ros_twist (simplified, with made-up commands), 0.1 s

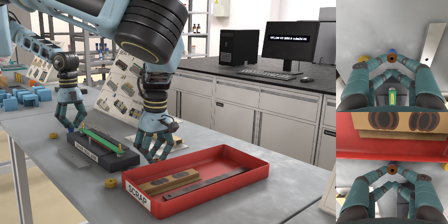R 412 -197 886, 0 7 -100, -100 2 0, 15, tips 19 -15 131, 19 16 131, -19 6 128, -19 -6 128. L 353 209 886, 0 -7 -100, 100 -2 0, 15, tips 18 15 130, 19 -16 131, -19 -7 128, -19 6 128. Base. Camera -53 -843 1232, 60 75 -27, 78 -62 0

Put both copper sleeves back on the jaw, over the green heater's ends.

right_twist: {linear: {x: -0.015, y: 0.025, z: 0.079}, angular: {x: 0.00, y: 0.00, z: 0.00}}
right_gripper: {position: 0.000}
right_thumb: {thumb_x: 0.000, thumb_y: 0.000, thumb_z: 0.000}
right_index: {index_x: 0.000, index_y: 0.000, index_z: 0.000}
right_middle: {middle_x: 0.000, middle_y: 0.000, middle_z: 0.000}
right_ring: {ring_x: 0.000, ring_y: 0.000, ring_z: 0.000}
left_twist: {linear: {x: 0.000, y: -0.030, z: 0.078}, angular: {x: 0.00, y: 0.00, z: 0.00}}
left_gripper: {position: 0.000}
left_thumb: {thumb_x: 0.000, thumb_y: 0.000, thumb_z: 0.000}
left_index: {index_x: 0.000, index_y: 0.000, index_z: 0.000}
left_middle: {middle_x: 0.000, middle_y: 0.000, middle_z: 0.000}
left_ring: {ring_x: 0.000, ring_y: 0.000, ring_z: 0.000}
cmd_vel: {linear: {x: 0.000, y: 0.000}, angular: {z: 0.00}}
